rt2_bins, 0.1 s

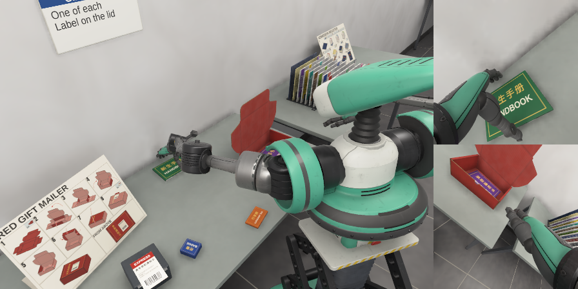R 446 -302 149, -5 -3 -100, 79 62 -6, 30, tips 55 104 74, 27 143 97, 5 154 102, -18 145 98, -40 123 85. L 666 469 24, 2 -3 -100, -90 -43 -1, 96, tips 15 25 115, 21 -119 115, 4 -121 116, -12 -122 112, -28 -117 92. Base. Camera -479 521 930, 79 -19 -59, -27 -96 -6

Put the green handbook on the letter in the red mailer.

0 128 128 128 128 128 128 177 128 128 128 128 128 128 128 128 128 128 128 128 128 128 128 128 128 126 128 128 128 0 128 128 128 128 127 128 128 128 128 128 128 128 128 128 128 128 128 128
